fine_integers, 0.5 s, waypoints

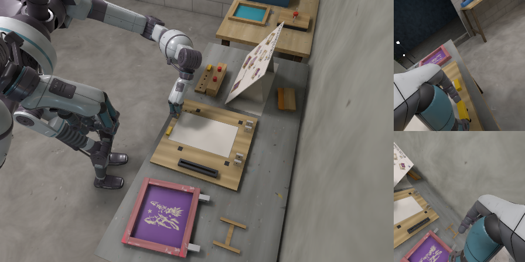R 442 -535 518, 0 0 -100, 100 0 0, 26, tips 22 26 153, 22 90 155, 9 54 93. L 580 -107 59, -1 -5 -100, 32 95 -5, 23, tips 21 -28 153, 22 -86 154, 9 -56 78. Base. Camera 672 -872 997, 0 57 -82, 100 0 0
44166,-53482,51813,-22214,-22205,-23,2598,2164,2579,15301,2223,9015,15462,875,5419,9305,57998,-10690,5911,-5094,-30973,733,2279,2134,-2786,15310,2238,-8636,15443,889,-5574,7820,0,0,0

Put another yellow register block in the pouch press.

44153,-53467,51838,-22213,-22204,-19,2620,2180,2568,15370,2215,9038,15465,874,5422,9319,58019,-10773,5469,-4956,-30987,599,774,2434,-4686,14910,2541,-6930,14980,888,-5576,7810,9,21,0
